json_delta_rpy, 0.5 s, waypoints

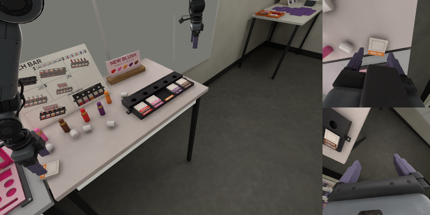R 302 -255 181, 0 0 -100, 71 -71 0, 94. L 196 730 59, 0 -1 -100, -93 38 -1, 70. Base. Camera -345 612 598, 56 -49 -67, -68 -73 -4

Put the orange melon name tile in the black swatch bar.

{"right": {"position": {"x": -0.3, "y": -0.4, "z": 0.0}}, "left": {"position": {"x": -3.9, "y": -1.5, "z": -43.1}, "rotation": {"roll": 0.8, "pitch": 0.2, "yaw": 0.0}}}
